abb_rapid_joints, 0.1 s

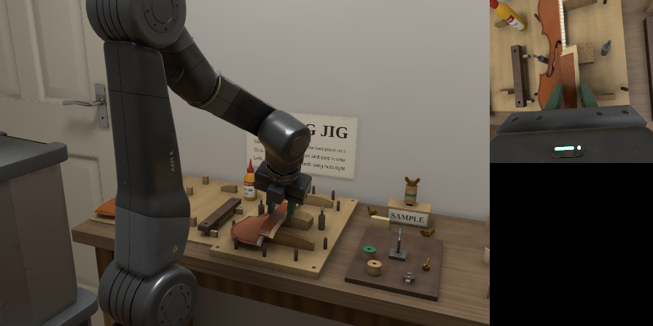R joints 6 10 108 23 43 -24, 447 -43 77, 39 22 -89, 10 -97 -20, 34. Torso joints 302. Base. Camera -416 -460 507, 82 48 -31, 50 -86 -1
MoveAbsJ [6.3,9.6,107.7,23.1,42.8,-23.9], vmax, fine, tool0;
g_MoveTo 34.4;
Set_torso [301.9];
Set_base [0.0,0.0,0.0];

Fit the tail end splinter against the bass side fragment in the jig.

MoveAbsJ [6.4,9.9,107.8,23.3,42.5,-24.2], vmax, fine, tool0;
g_MoveTo 26.9;
